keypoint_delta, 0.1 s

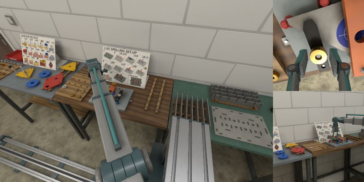R -280 694 694, 0 100 1, 86 0 -52, 40. Base. Camera 786, 0 72 70, 100 0 0

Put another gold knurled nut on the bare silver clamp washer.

R500499500494500503504500497
